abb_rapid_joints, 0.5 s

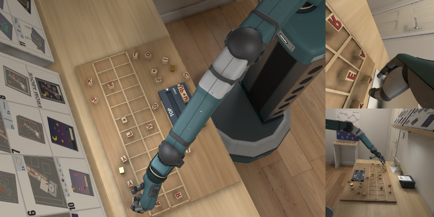R joints -28 83 53 -5 -51, 751 346 61, 54 -25 -80, 40 92 -1, 19, tips 15 23 125, 15 71 126, 6 43 74. Torso joints 779. Base. Camera 753 526 1206, -17 -35 -92, -92 38 2
MoveAbsJ [-27.9,82.9,52.7,-5.0,-51.4], vmax, fine, tool0;
g_MoveTo 19.2;
Set_thumb [15.0,22.8,124.7];
Set_index [15.0,70.8,125.5];
Set_middle [5.9,43.4,74.1];
Set_torso [778.6];
Set_base [0.0,0.0,0.0];

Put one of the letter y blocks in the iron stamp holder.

MoveAbsJ [-28.1,85.7,50.7,-6.6,-50.9], vmax, fine, tool0;
g_MoveTo 17.0;
Set_thumb [15.0,25.8,124.7];
Set_index [14.9,67.5,125.5];
Set_middle [5.8,43.5,74.3];
Set_base [0.1,0.0,0.0];
